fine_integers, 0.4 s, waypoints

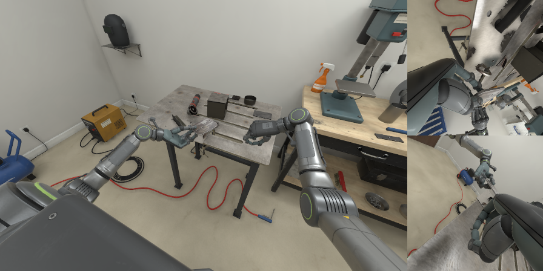R 729 71 953, 14 25 -96, -31 93 20, 0, tips 21 45 128, 22 63 129, 8 52 81, -12 49 71, -26 48 65. L 657 353 998, 64 -71 28, -20 20 96, 0, tips 19 -45 148, 32 -63 149, 1 -63 148, -11 -44 76, -24 -45 69. Head 26 42. Camera 132 40 1511, 66 33 -67, 44 -90 0
72919,7097,95347,-4428,29061,3452,0,2096,4490,12765,2242,6273,12942,782,5222,8066,-1163,4915,7135,-2584,4752,6491,65701,35263,99825,12270,4555,6408,21,1914,-4503,14784,3204,-6318,14901,130,-6292,14795,-1136,-4407,7586,-2377,-4485,6887,4595,7343

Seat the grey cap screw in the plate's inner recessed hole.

72750,6648,98976,-6776,25918,5415,27,2055,4719,12635,2253,6076,12844,782,5222,7966,-1163,4915,7034,-2484,4852,6391,67603,29329,101110,12740,2672,4051,0,1780,-8525,12678,2386,-4462,14018,604,-4746,13901,-1161,-4369,7566,-2284,-4516,6919,4593,7337
